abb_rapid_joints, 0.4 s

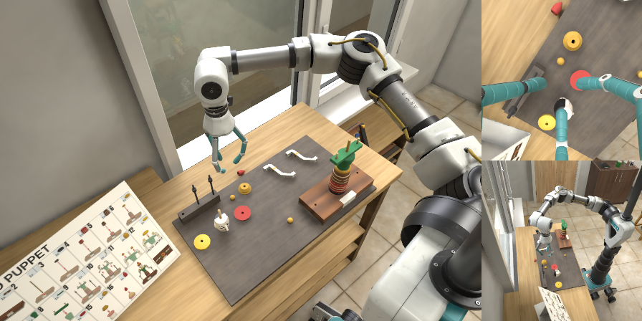R joints 110 22 -101 76 -74 90 52, 586 -20 214, -1 0 -100, -100 1 1, 41, tips 0 -28 200, 23 13 199, -23 13 199. Torso joints 314. Base. Camera 67 329 950, 51 -40 -76, -68 -73 -7
MoveAbsJ [110.3,22.1,-101.1,75.7,-73.7,90.1,52.5], vmax, fine, tool0;
g_MoveTo 41.3;
Set_thumb [0.0,-27.6,199.5];
Set_index [23.2,13.5,199.2];
Set_middle [-23.2,13.3,199.2];
Set_torso [314.3];
Set_base [0.0,0.0,0.0];

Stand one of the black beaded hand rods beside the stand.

MoveAbsJ [106.4,14.1,-101.9,64.1,-75.3,87.6,48.2], vmax, fine, tool0;
g_MoveTo 41.1;
Set_index [23.3,13.5,199.1];
Set_middle [-23.3,13.3,199.1];
